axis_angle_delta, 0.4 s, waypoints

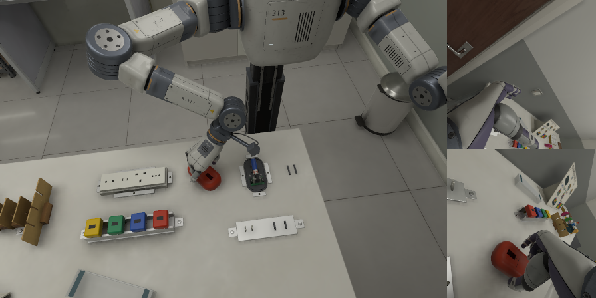R 437 -309 34, -16 -13 -98, 63 -78 0, 48, tips 15 4 125, 15 90 126, 6 44 74, -10 40 66, -21 39 60. L 606 150 481, 15 -99 2, -91 -13 39, 96, tips 15 12 123, 21 -106 124, 4 -106 125, -13 -107 122, -28 -104 102. Camera 848 -258 768, -55 2 -84, 11 99 -5

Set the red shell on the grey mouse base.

right position: 0.0 -0.1 -1.1; rotation: 0.51 -0.85 -0.15 0.2; gripper: 4.7; thumb: 0.0 0.0 0.0; index: 0.0 0.0 0.0; middle: 0.0 0.0 0.0; ring: 0.1 0.0 0.0; little: 0.0 0.0 0.0
left position: 0.0 0.0 0.0
